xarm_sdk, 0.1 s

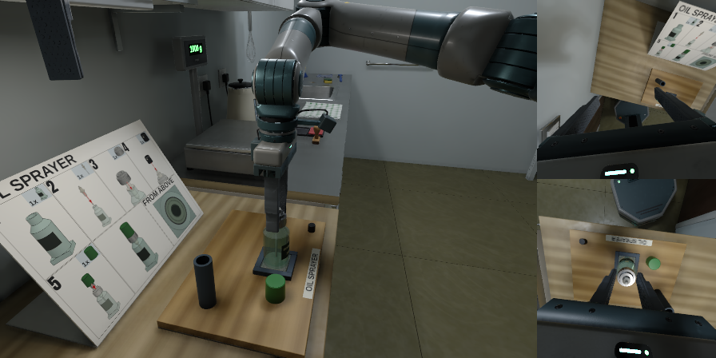R 468 -302 140, 0 0 -100, 42 91 0, 47. L 691 -17 453, 0 0 -100, 0 -100 0, 128. Camera 567 211 481, -14 -89 -44, -99 16 0
right.set_servo_cartesian([468.5, -301.7, 139.8, 179.9, -0.2, 154.9])
right.set_gripper_position(311)
left.set_servo_cartesian([690.7, -17.4, 452.5, -179.9, 0.1, 0.1])
left.set_gripper_position(850)

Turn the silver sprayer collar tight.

right.set_servo_cartesian([468.6, -301.7, 139.5, 179.9, -0.2, 188.4])
